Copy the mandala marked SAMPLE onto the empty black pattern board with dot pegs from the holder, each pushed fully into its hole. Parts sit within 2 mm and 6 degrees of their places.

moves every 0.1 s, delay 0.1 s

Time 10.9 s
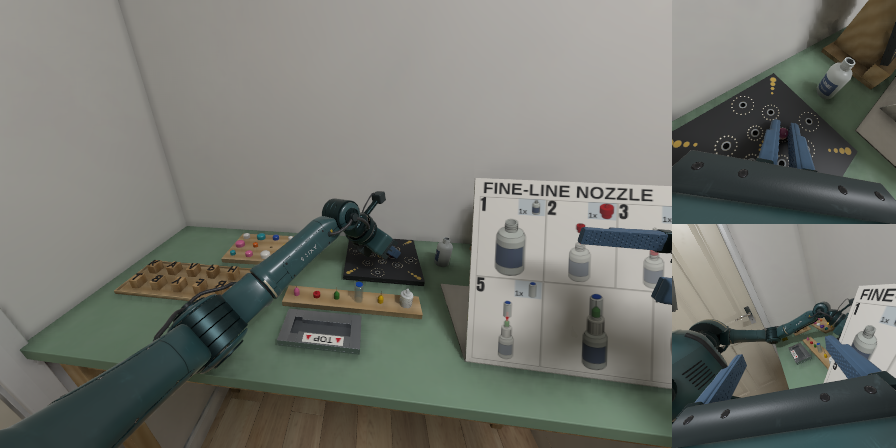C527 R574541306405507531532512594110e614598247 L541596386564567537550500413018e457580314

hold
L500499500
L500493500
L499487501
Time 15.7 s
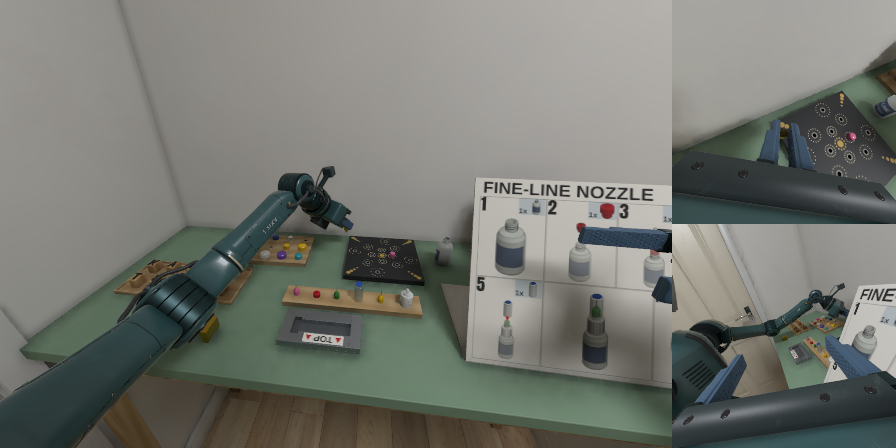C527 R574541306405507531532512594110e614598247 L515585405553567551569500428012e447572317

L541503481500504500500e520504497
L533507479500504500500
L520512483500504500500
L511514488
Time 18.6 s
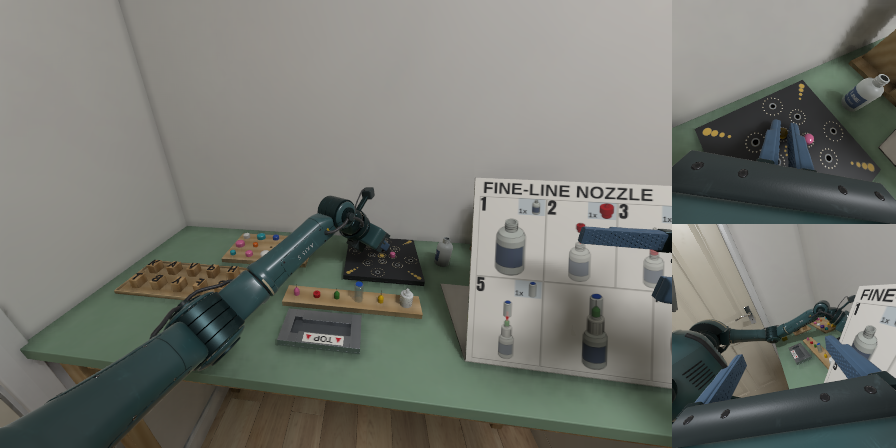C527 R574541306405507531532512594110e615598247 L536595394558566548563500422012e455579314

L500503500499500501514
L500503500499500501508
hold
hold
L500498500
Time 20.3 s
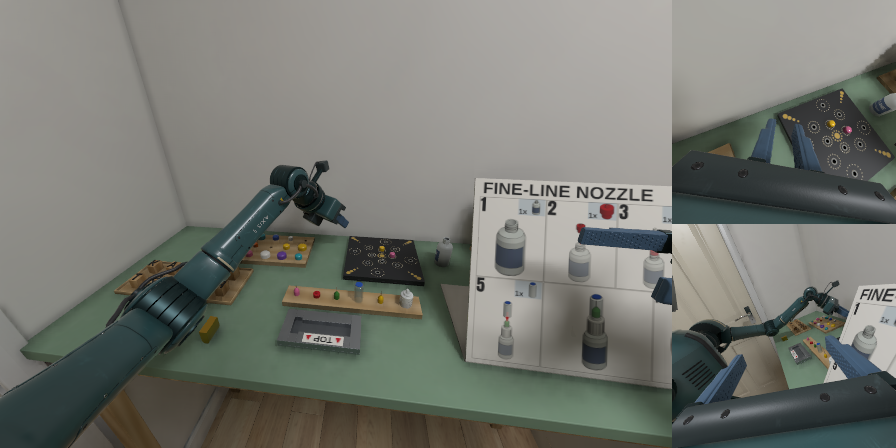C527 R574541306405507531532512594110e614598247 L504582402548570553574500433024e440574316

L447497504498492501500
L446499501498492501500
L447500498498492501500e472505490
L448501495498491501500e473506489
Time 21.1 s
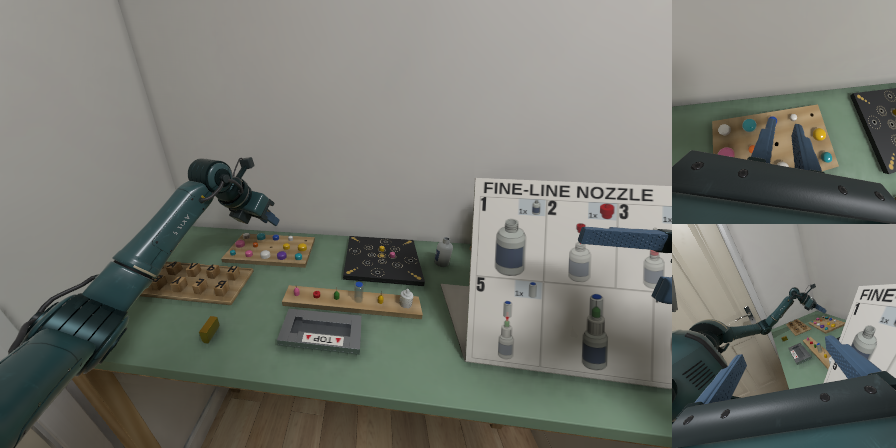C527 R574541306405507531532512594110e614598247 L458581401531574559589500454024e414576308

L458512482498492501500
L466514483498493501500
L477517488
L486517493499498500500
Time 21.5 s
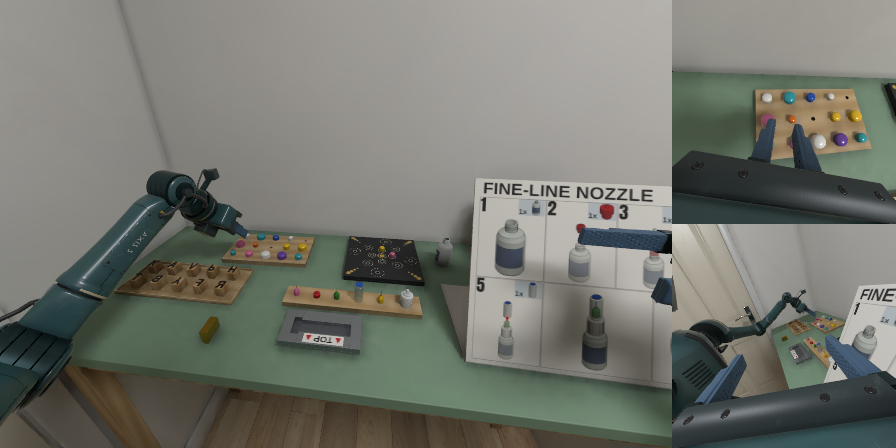C527 R574542306405507531532512594110e614598247 L440586393523576560594500465024e402578298

L494510497
L498503499
hold
hold
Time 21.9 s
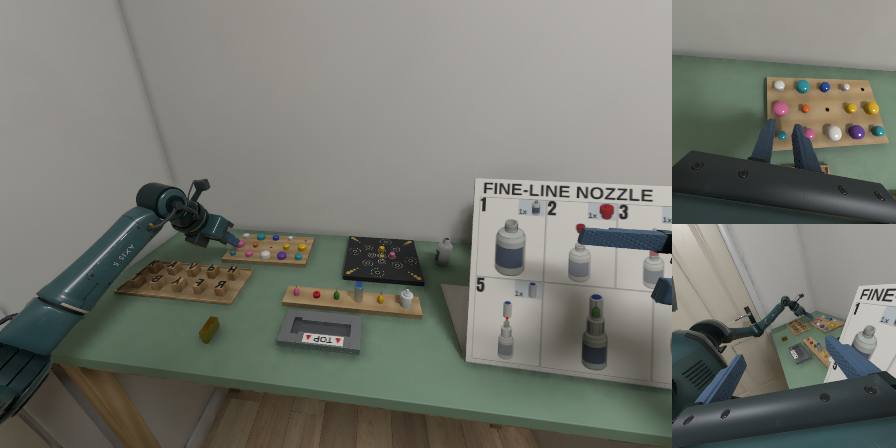C527 R574542306405507531532512594110e614598247 L436591391522577560594500466024e399580294

hold
hold
L501500500
hold
L501500499
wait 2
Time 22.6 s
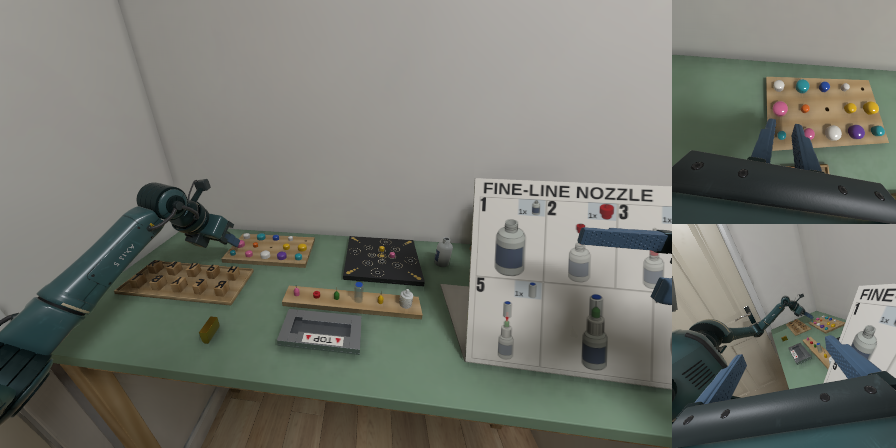C527 R574542306405507531532512594110e614598247 L436591391522577560594500466024e399580294

hold
L500509500
L501516500
L500515500
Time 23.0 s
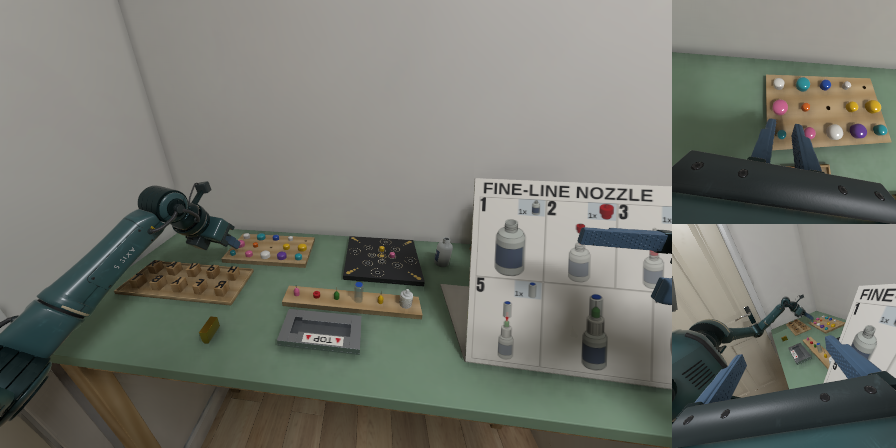C527 R574542306405507531532512594110e614598246 L436594391522577560594500466024e399581293

L500509500
L500505500
hold
hold
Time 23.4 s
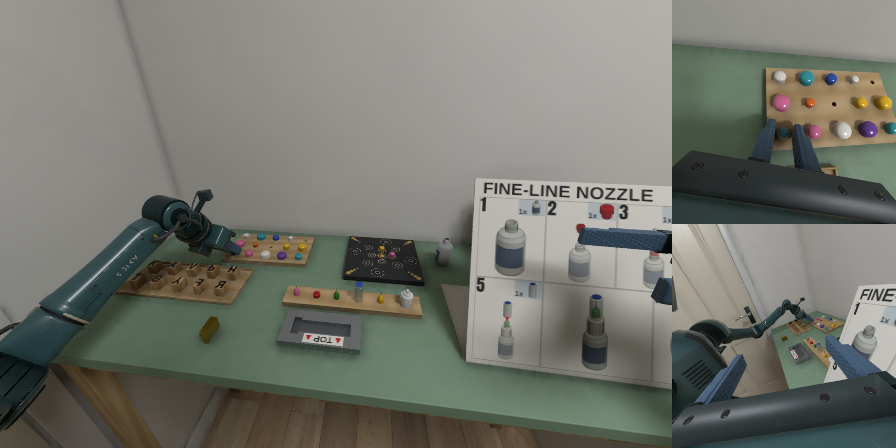C527 R574542306405507531532512594110e614598247 L436597391522577560594500466024e399582293

L500500500500500500476
hold
hold
hold
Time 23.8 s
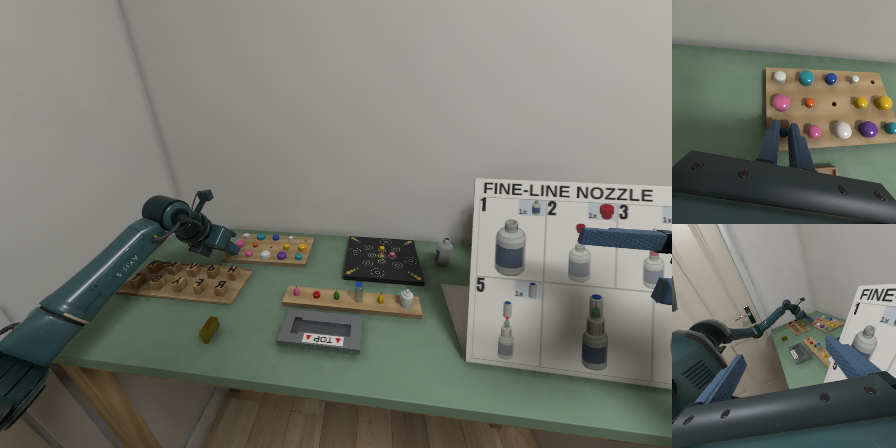C527 R574542306405507531532512594110e614598247 L436597391522577560594500466013e399582293

L500499500
L500494500
L501489499
L504484499500501500500
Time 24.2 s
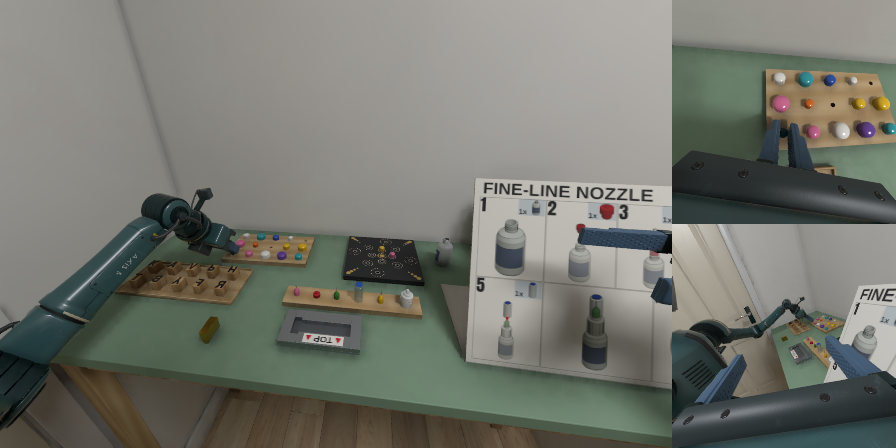C527 R574542306405507531532512594110e614598246 L436595391522577560594500466012e399582293

L509481500500503500500
L521480500500506500500
L532481499500510500500
L543484498500513500500e521498518
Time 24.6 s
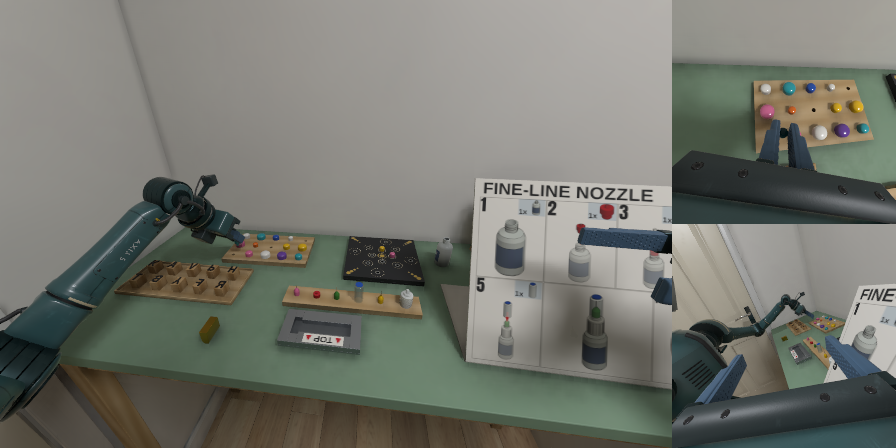C527 R574542306405507531532512594110e614598247 L443587390526577559592500460012e400579296

L550487498500514500500
L554491498500513500500
L555494498500513500500
L554496499500513500500
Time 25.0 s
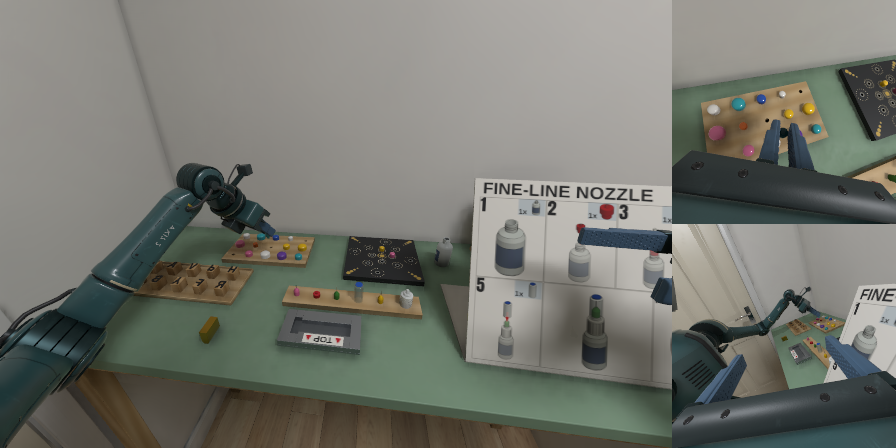C527 R574542306405507531532512594110e614598247 L465582390537577552582500443012e410578304

L554498499500512499500
L554499498500511499500
L554501498500511500500
L553502499500511500500e535497512
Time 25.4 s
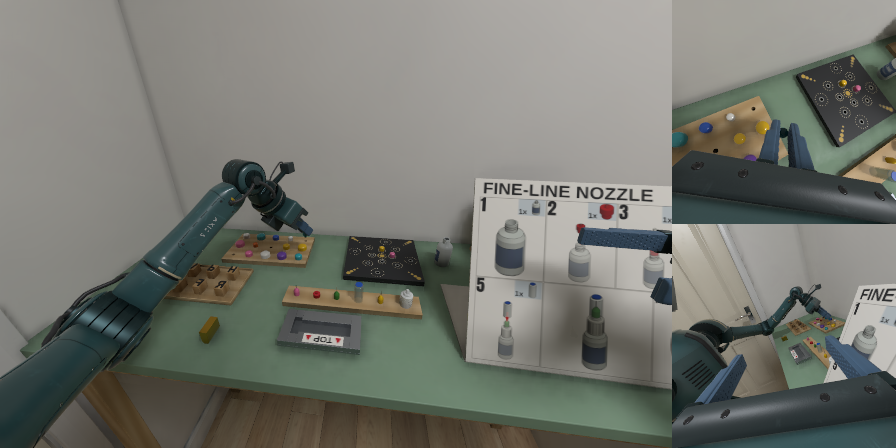C527 R574542306405507531532512594110e614598247 L488581389546577545570500429012e423576311

L554504499500510500500e537497510
L554506499501509500500e536496508
L552507498501509500500e535495506
L546510499500508500500
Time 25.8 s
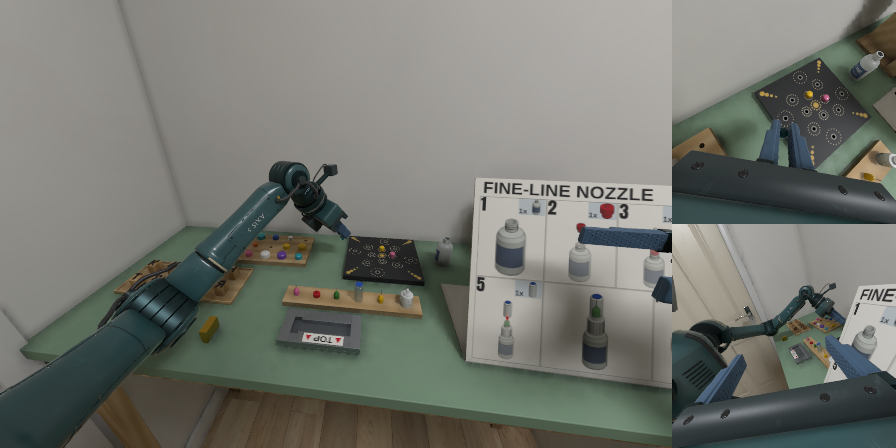C527 R574541306405507531532512594110e614598247 L512583388552577537558500419012e439574316

L539512499500507500500
L528514499500505499500
L517515499
L507510500500501500500
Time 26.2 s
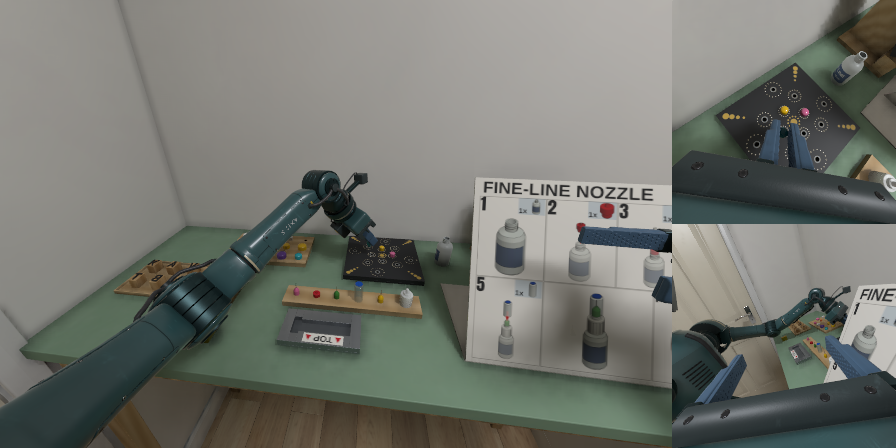C527 R574541306405507531532512594110e614598247 L527589388555577532551500414012e451572317

L502503500
hold
hold
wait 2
L500506501
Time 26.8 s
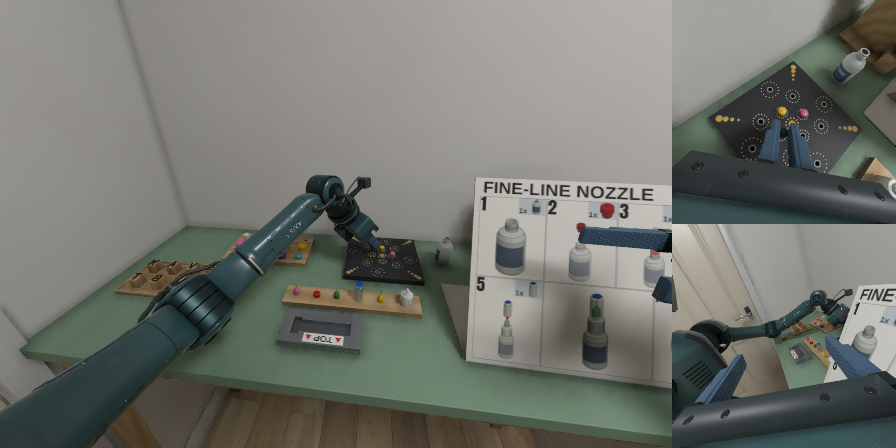C527 R574541306405507531532512594110e614598247 L528590388555577532550500413012e452573317

L501511501
L501510500
L500506500
L500505500
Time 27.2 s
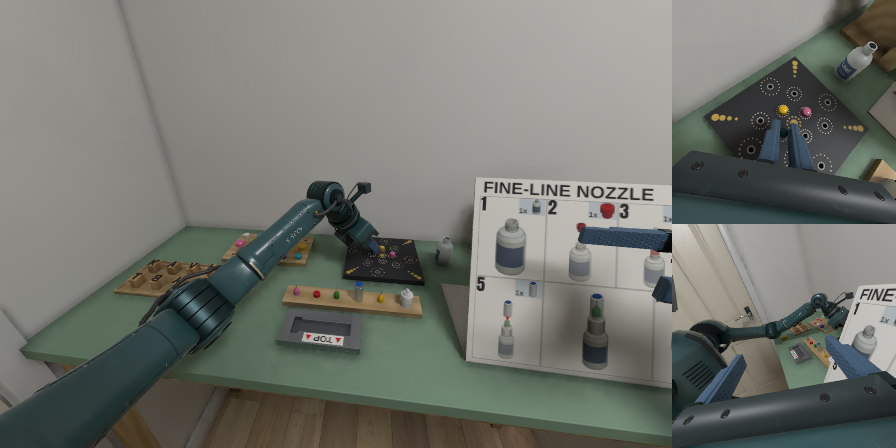C527 R574541306405507531532512594110e614598247 L529593388555577532550500413012e452574316

L500505500
hold
hold
hold
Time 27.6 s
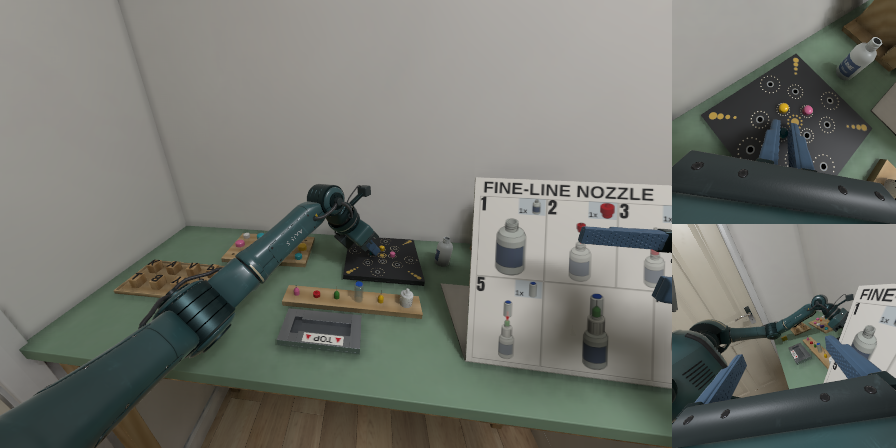C527 R574541306405507531532512594110e614598247 L529595388555577532550500413012e452575316

L500503500
L500506500
L500505501
hold
L500503501
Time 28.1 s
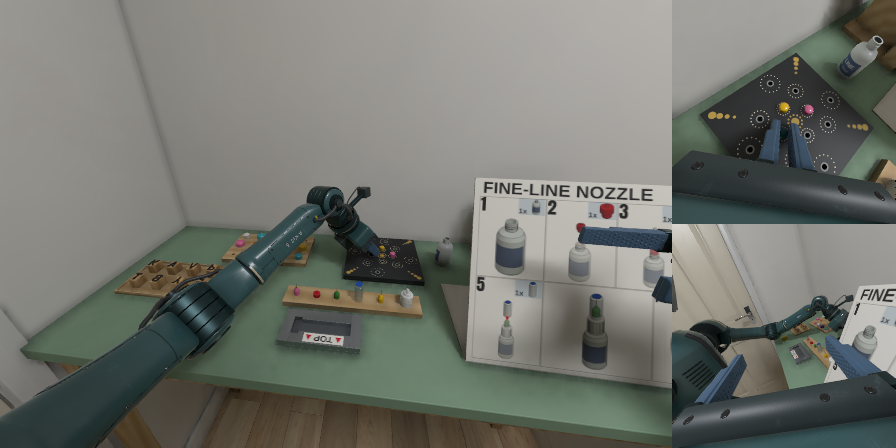C527 R574541306405507531532512594110e615598247 L529596388556577532550500413012e452576316

L500502500500500501514
L500502500500500500508
L500501501500500500500
hold
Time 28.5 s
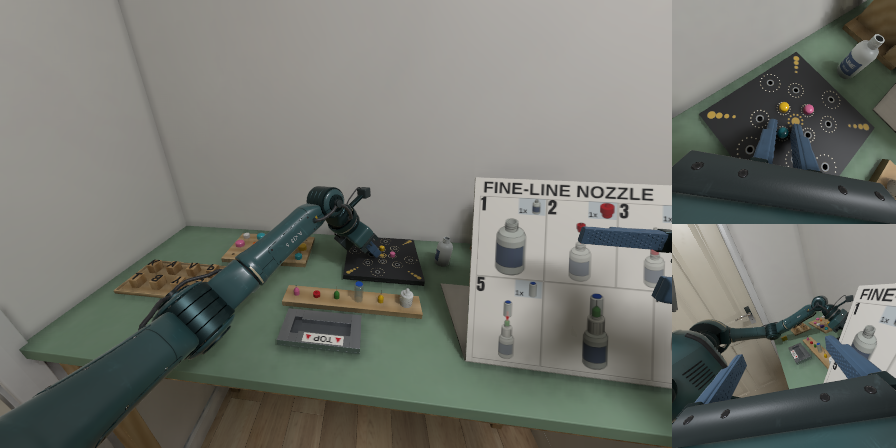C527 R574541306405507531532512594110e614598247 L529596388556577532550500413020e452576316

L500499500
L500493500
L499486500
L494483503500499500500
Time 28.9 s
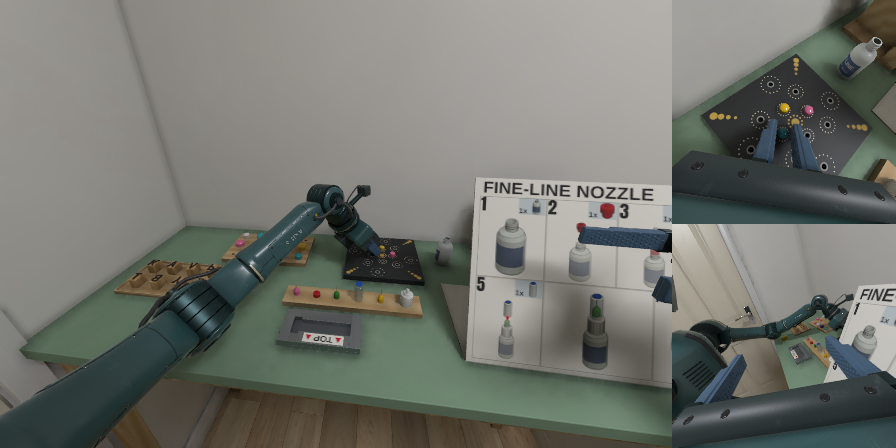C527 R574541306405507531532512594110e614598247 L529593388555577532550500413020e452574316

L487485506500497500500
L477486512501495499500
L468488517501493498504
L459490520501491498500e481500500
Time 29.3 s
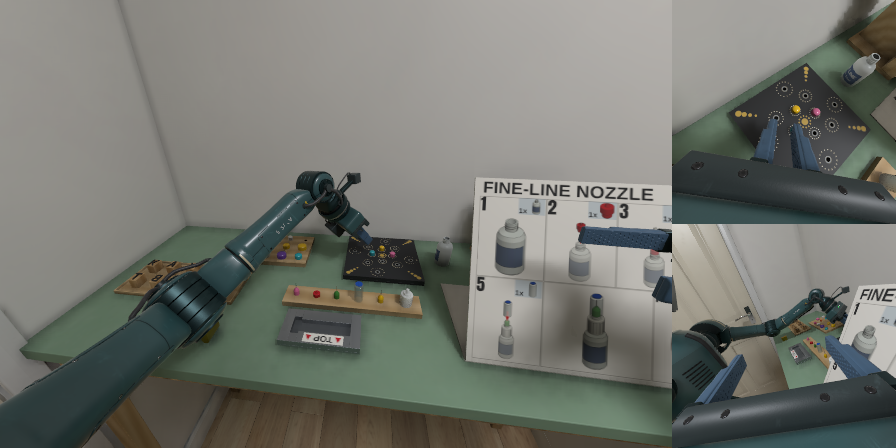C527 R574541306405507531532512594110e614598247 L521588392554576536555500416020e449572317

L453492522501489498500e480501499
L450495521501488499500
L448498520502488499500
L448500518502488498500
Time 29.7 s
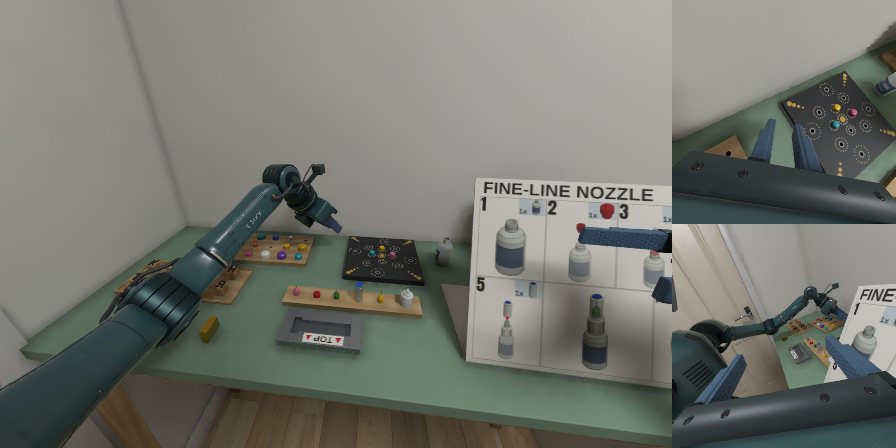C527 R574541306405507531532512594110e614598247 L500585401549574545568500427024e439572317

L448502516502488498500
L452506512501489499500
L458510509501490499500
L471513506501492499500
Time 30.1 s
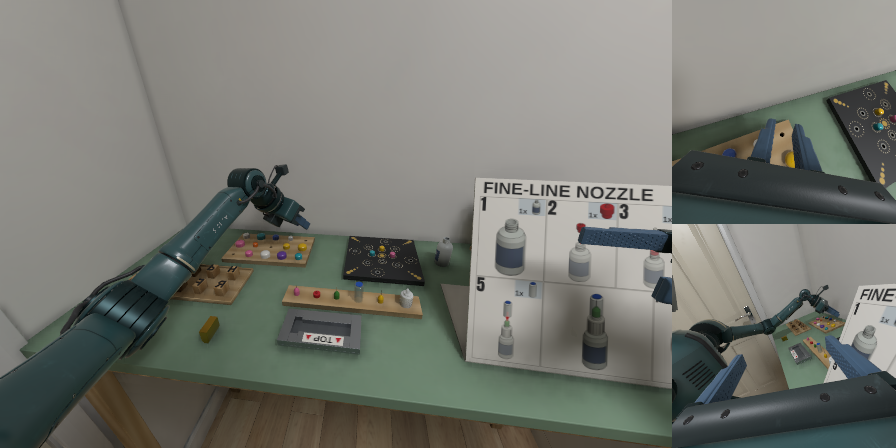C527 R574541306405507531532512594110e614598247 L479587408542572555579500439024e428574314

L482515504501495500500
L492510501501498500500
L497503500
L500500500
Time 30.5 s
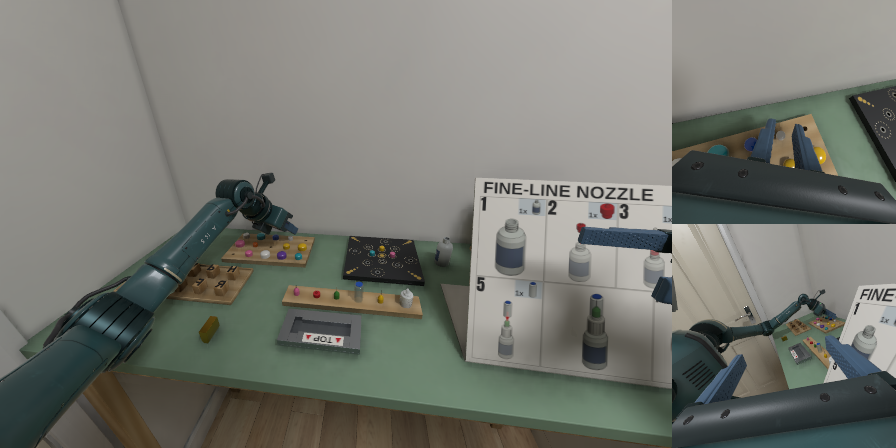C527 R574541306405507531532512594110e614598247 L472591409539571559583500444024e423577311

hold
L501501500
L501507500
L501513500
L500514501
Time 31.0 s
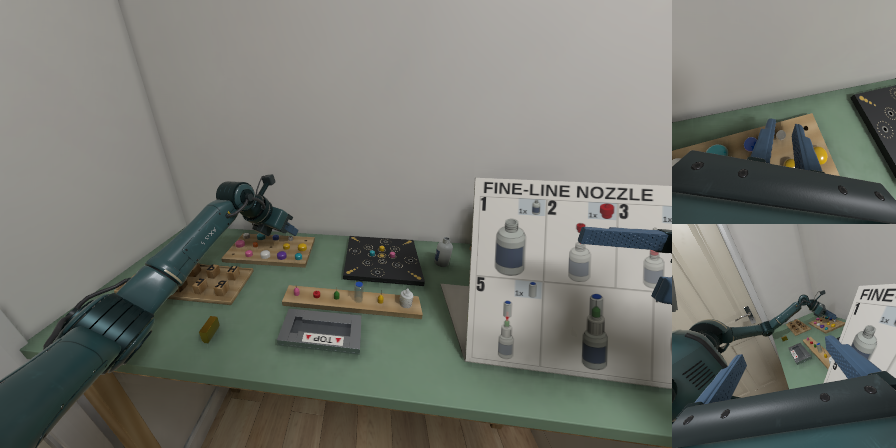C527 R574541306405507531532512594110e614598247 L472593409539571559583500444024e423577311

L500509501
L500505500
hold
L500500500
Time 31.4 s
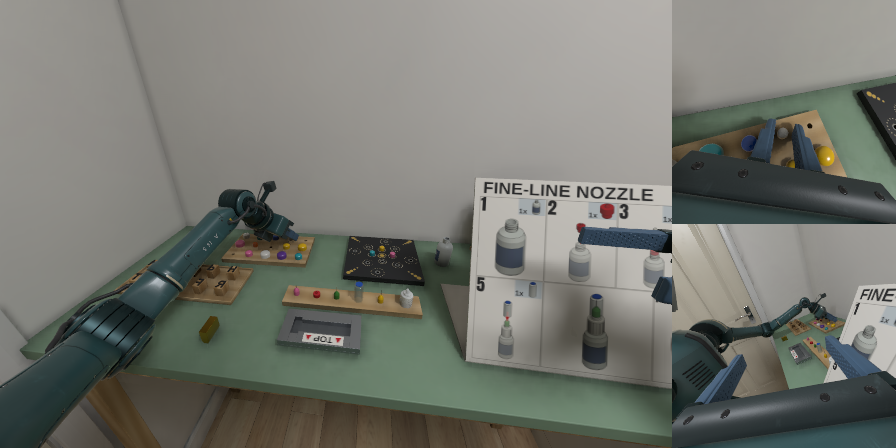C527 R574541306405507531532512594110e614598247 L472597409539571558583500444024e423579310

L500499500500500500476
hold
L500500500
hold
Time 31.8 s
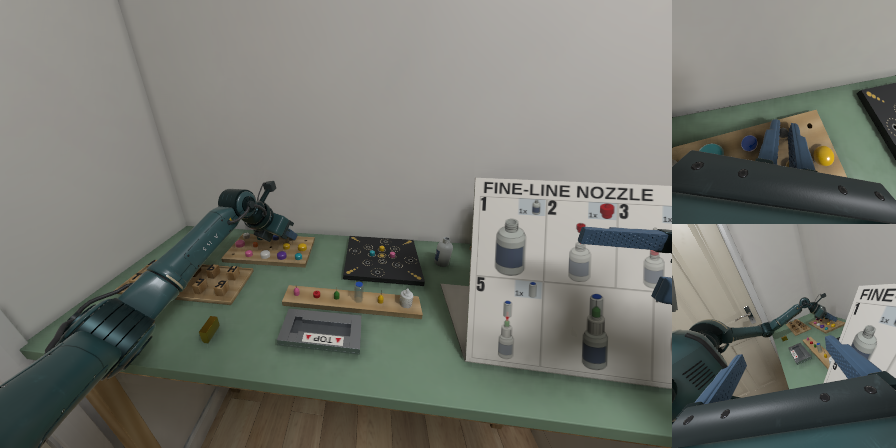C527 R574541306405507531532512594110e614598247 L472597409539571559583500444013e423579310

L500500500
L500495500e503500501
L501489499
L504485498500502500500
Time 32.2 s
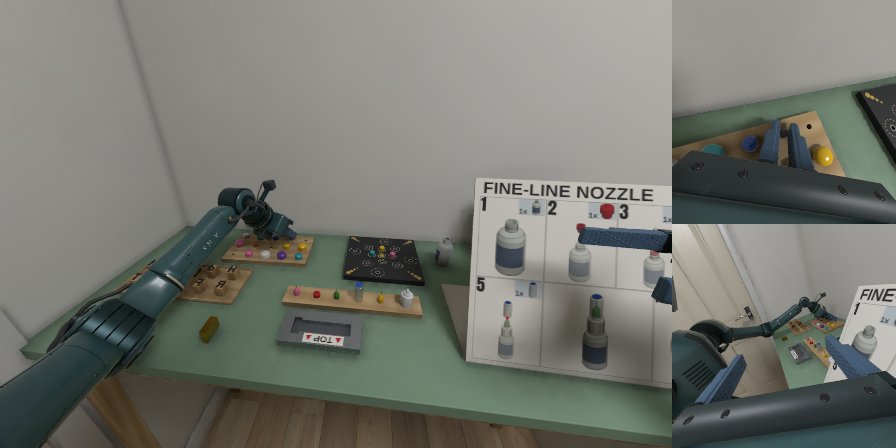C527 R574541306405507531532512594110e614598247 L472595409539571558583500444012e424579310

L508482496500505500500
L517482492500510500500
L526485489500513500500
L534488485500516500500
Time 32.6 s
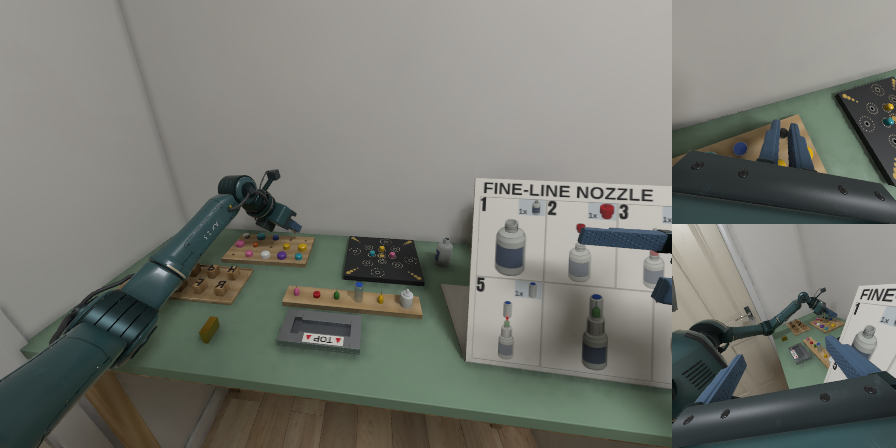C527 R574541306405507531532512594110e614598247 L477588406545571554577500436012e425576312

L541490481500518500500
L546493479500519500500
L548495478499519500500
L550498477499519500500
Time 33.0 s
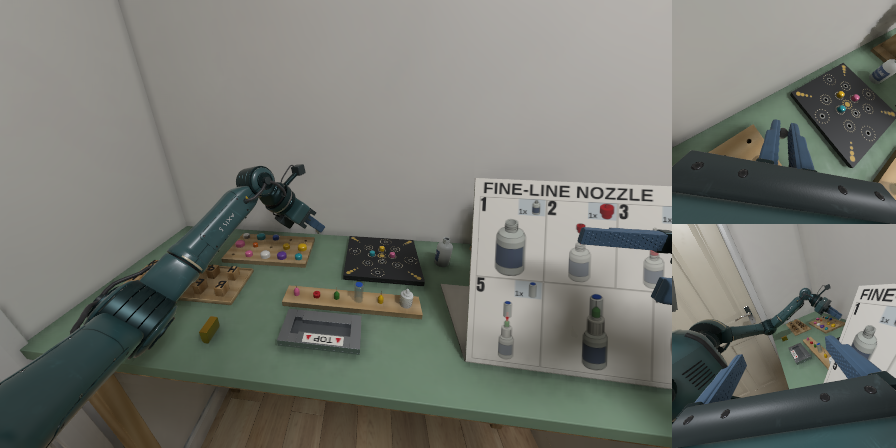C527 R574541306405507531532512594110e614598247 L496584398558571540557500418012e431574314

L551500476500518500500e527500504
L552503476500517500500e530501503
L551505477500516500500
L546507479500513500500
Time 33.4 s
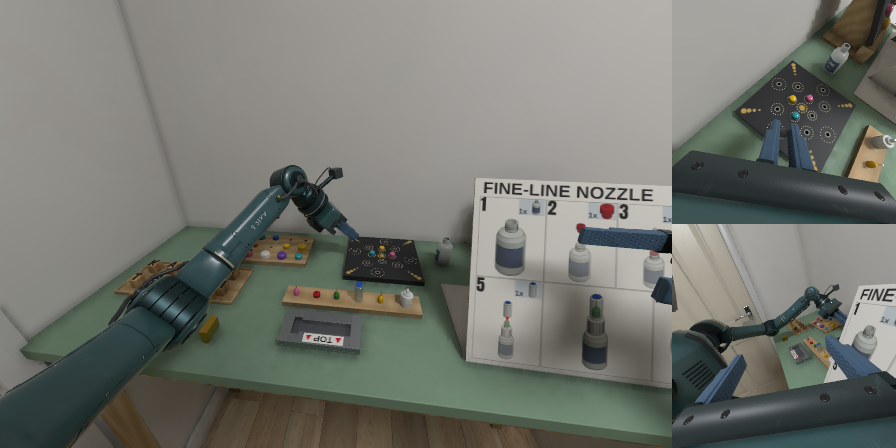C527 R574541306405507531532512594110e614598247 L518585388566571523533500406012e442573316

L538509482500511499500
L528512487500508499500
L518513492500505500500
L509509496
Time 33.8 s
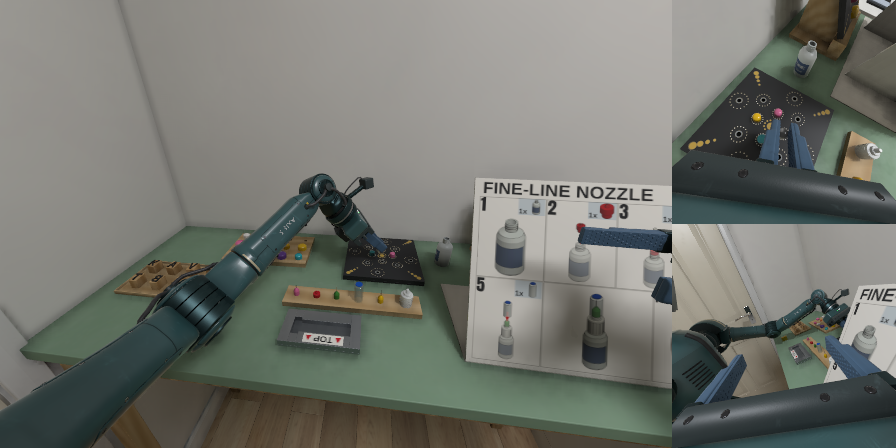C527 R574541306405507531532512594110e614598247 L533589381569571513519500402012e452573317

hold
hold
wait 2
L500505500
L500510500
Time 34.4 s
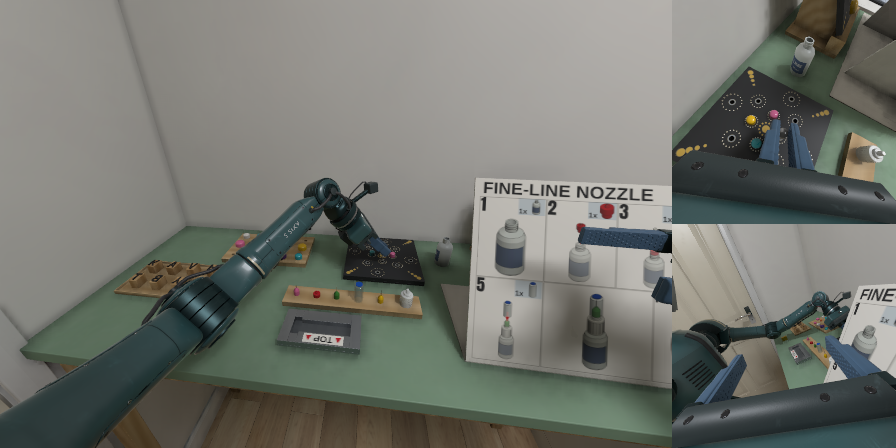C527 R574541306405507531532512594110e614598247 L534590380569571512518500402012e453574316

L500510501
L500507500
L500505500
L500504500
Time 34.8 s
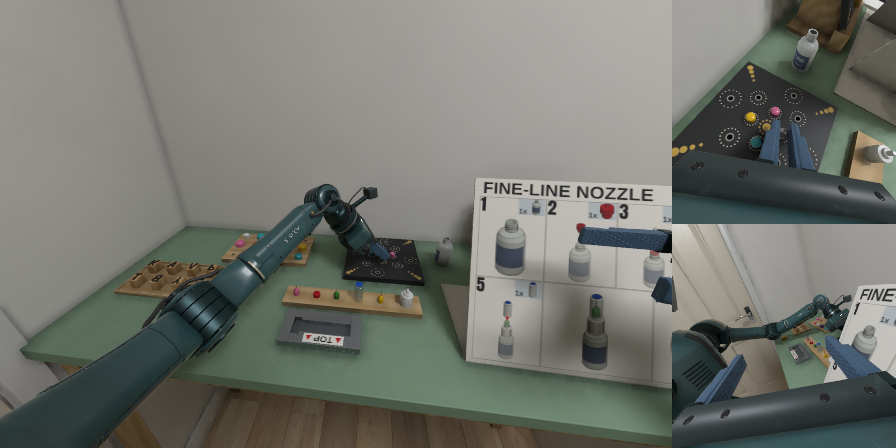C527 R574541306405507531532512594110e614598247 L535594380569571512518500402012e453576316

hold
L500501500
hold
hold
L500503500
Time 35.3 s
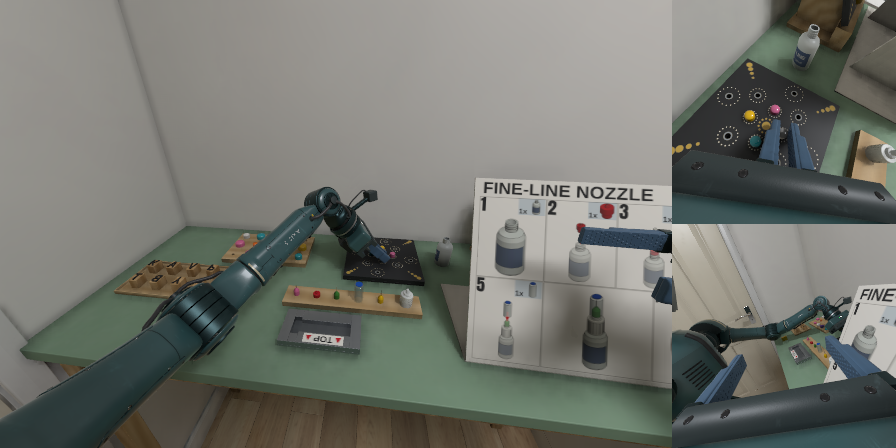C527 R574541306405507531532512594110e614598247 L534595380569571512518500402012e453576316

L500506500
L500505500
hold
L500503500
L500502500500500501514
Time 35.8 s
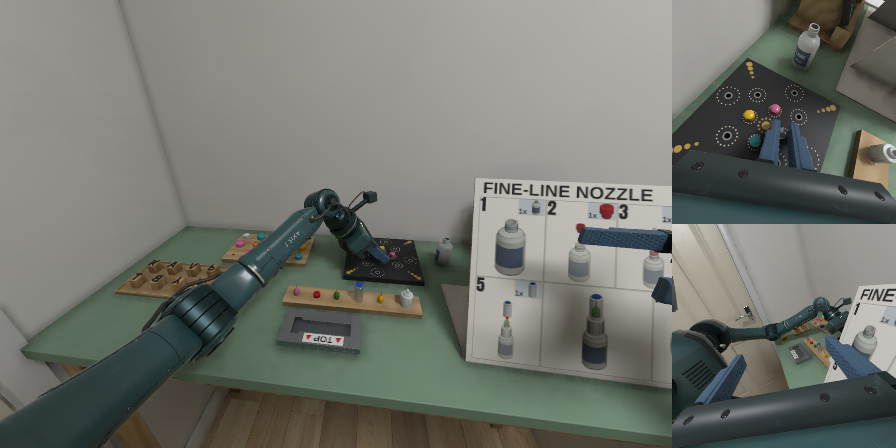C527 R574541306405507531532512594110e614598247 L535596380570571513518500402012e453577315

L500501500500500501508
hold
L500500500
L500499500
L500493500
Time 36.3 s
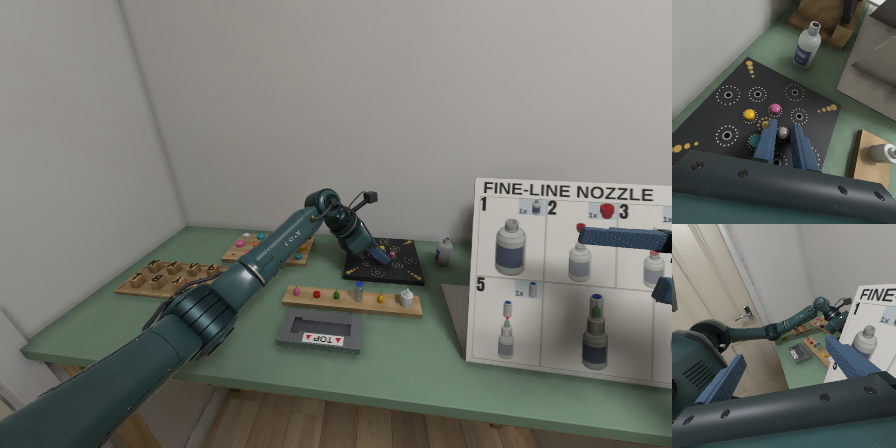C527 R574541306405507531532512594110e614598247 L534596380569571513518500402020e453577315

L499487501
L496483503500499499500
L491483506500497499500
L482483512500493499500
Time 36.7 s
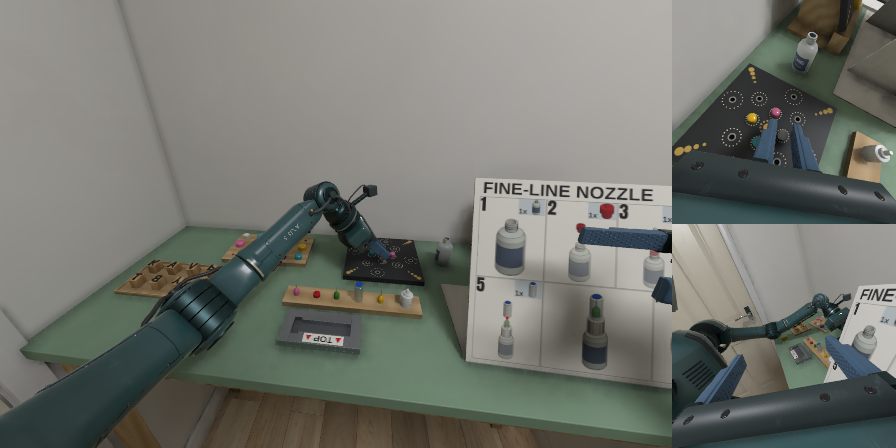C527 R574541306405507531532512594110e614598247 L534591381569571513518500402020e453574316

L472483518500490499507
L463485523500487499500e483498501
L458488525500485499500
L455491525501484499500
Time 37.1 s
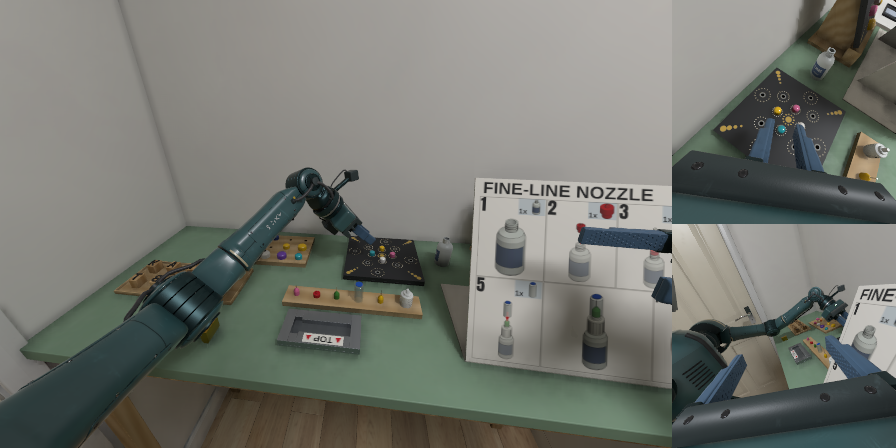C527 R574541306405507531532512594110e614598247 L522584388568570523532500405027e447572317

L453493524501484498500
L452495522501483498500
L451497521501483499500
L450498519501484499500
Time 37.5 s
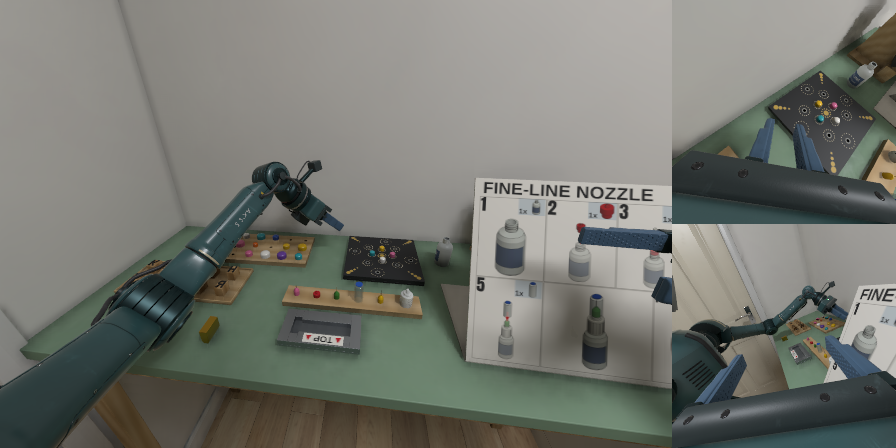C527 R574541306405507531532512594110e614598247 L502581399562568540554500416027e436573316

L450499518501484499500e480505493
L449500516501483499500
L449502514501483499500
L447503512502483499500
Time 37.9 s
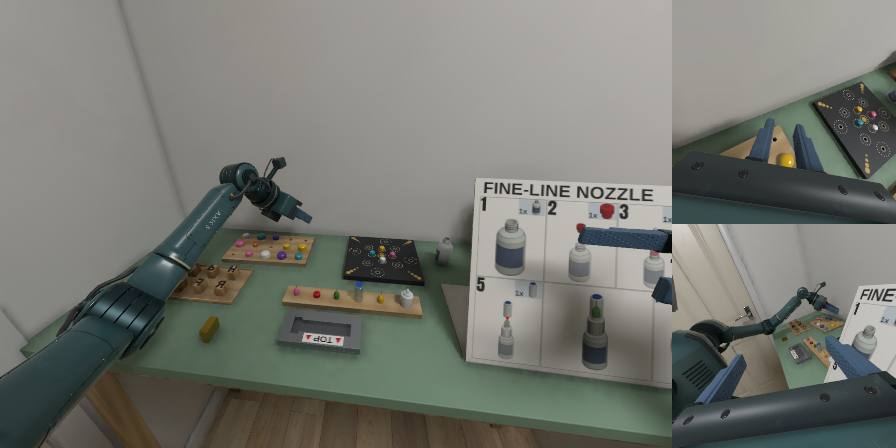C527 R574541306405507531532512594110e614598247 L480581406551567555573500432027e426574313

L447505510502483499500
L448507508502484499500
L449509507501484499500
L454512505501486500500
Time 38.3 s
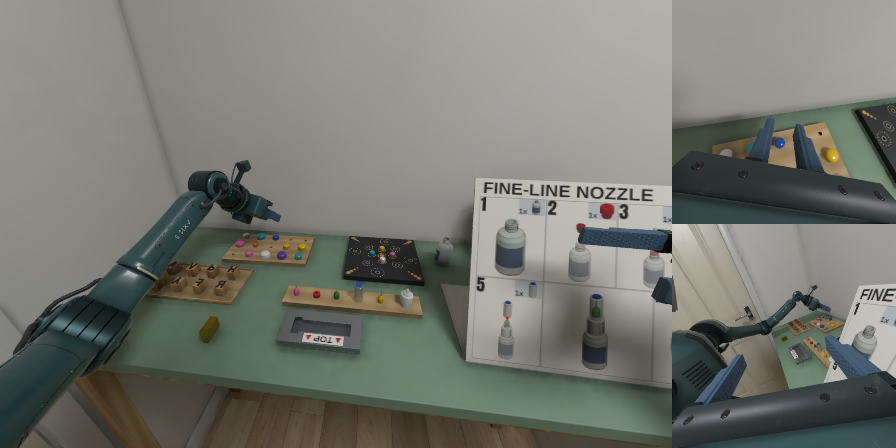C527 R574541306405507531532512594110e614598247 L457583411536564568588500453027e416576308

L461515503501488500500
L473516502501492500500
L485515501501495500500e498510494
L493510501e501507497
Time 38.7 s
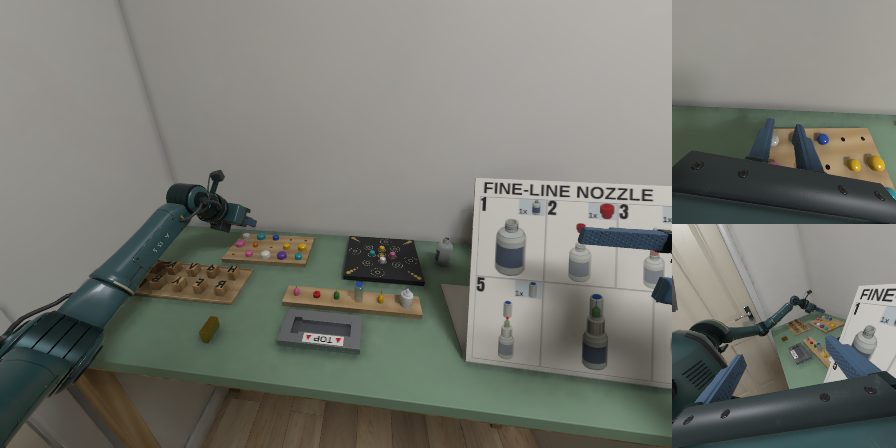C527 R574541306405507531532512594110e614598247 L440589413524563574595500469027e409579303

hold
L500500500
hold
L500501500
L500507499
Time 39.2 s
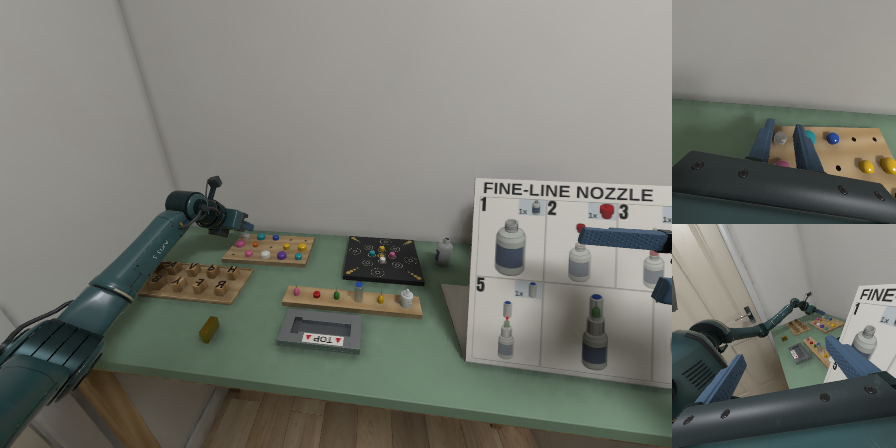C527 R574541306405507531532512594110e614598247 L439591413523563575596500471027e410581302

L500513499
L500513499
L500509500
L500504500
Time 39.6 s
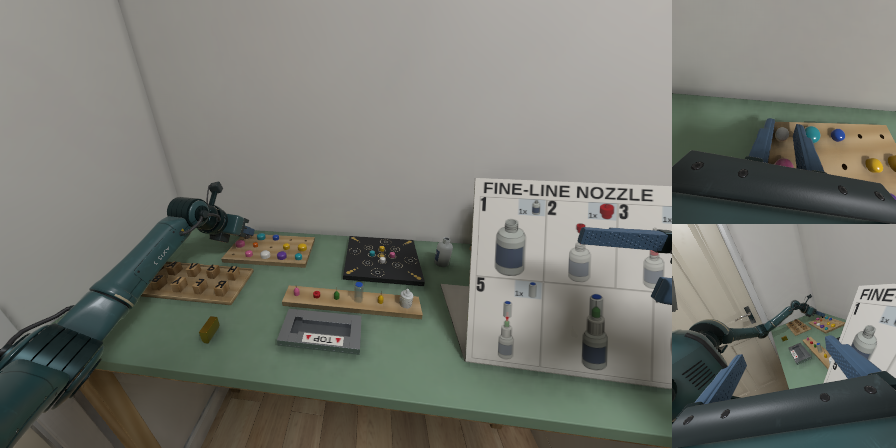C527 R574541306405507531532512594110e614598247 L439595412523563575596500471027e409582301

hold
hold
L500500500500500500473
hold
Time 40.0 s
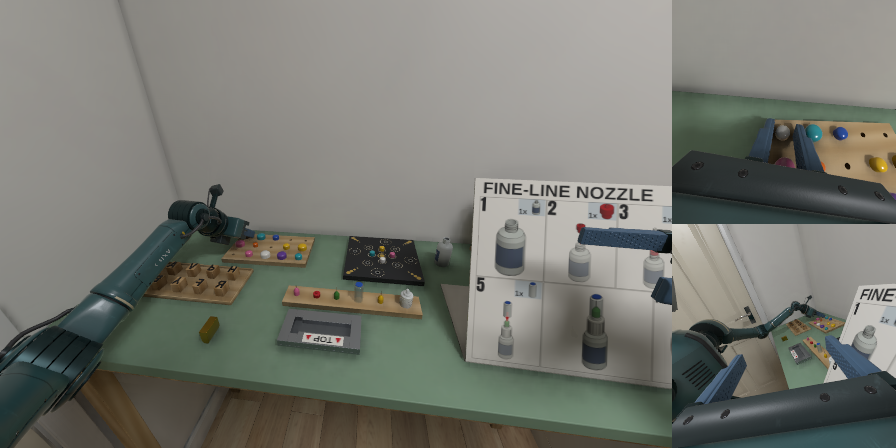C527 R574541306405507531532512594110e614598247 L439597412523563575596500471027e409583301

hold
hold
L500499500
L500495500
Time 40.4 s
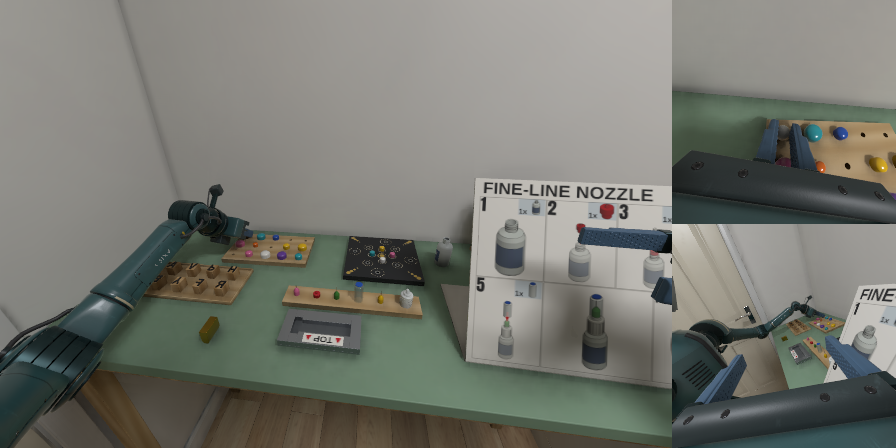C527 R574541306405507531532512594110e614598247 L439597412523563575596500471017e409583301

L501489500
L505484500
L511481500500502500500
L523480499500504500500
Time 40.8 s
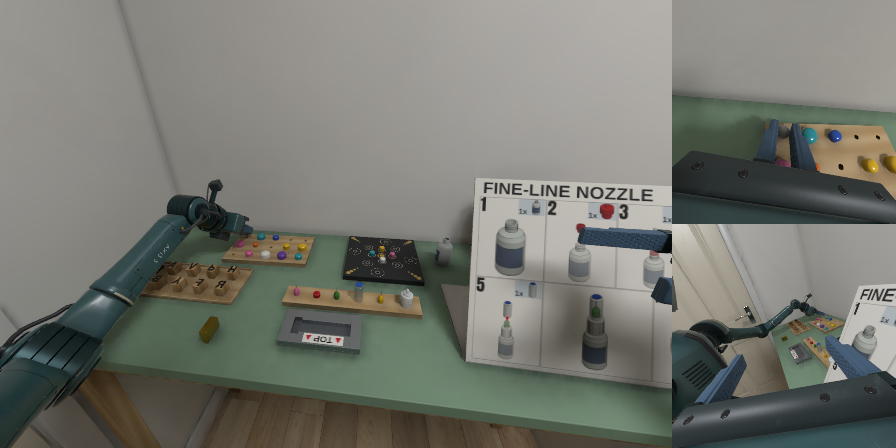C527 R574541306405507531532512594110e614598247 L439592412523563575596500471017e410581302

L535480498500505500500
L546482498500507500500
L552484497500508500500
L555488496499509500500
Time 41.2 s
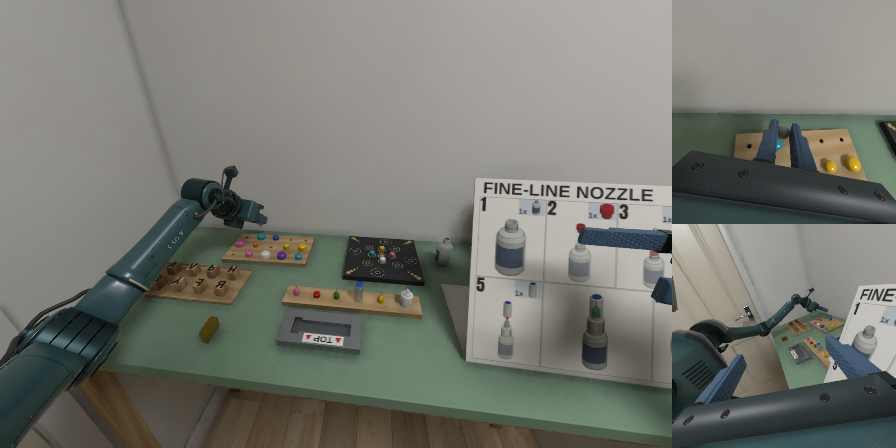C527 R574541306405507531532512594110e614598247 L454584412529562573593500463017e415578307

L556490496500510500500
L557492495500510500500
L557494494500510500500e530498510
L557494493500510500500
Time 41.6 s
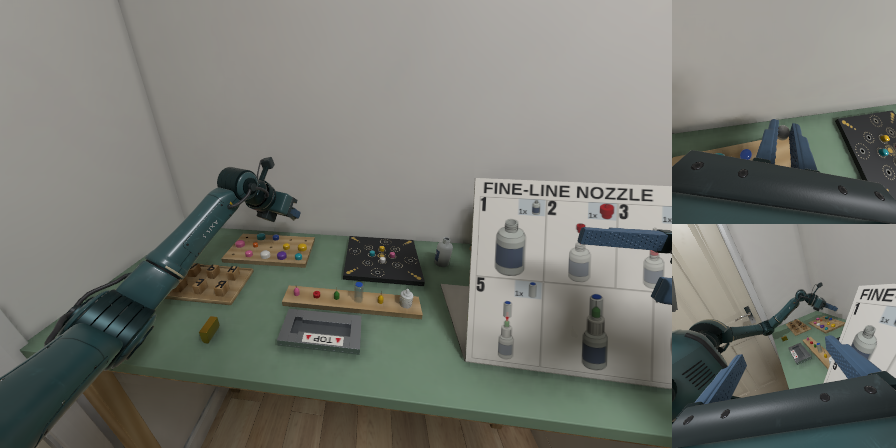C527 R574541306405507531532512594110e614598247 L478579410538563568587500451017e425576312

L557496492500510500500
L556497491500510500500
L556500490500511500500
L556502488500512500500
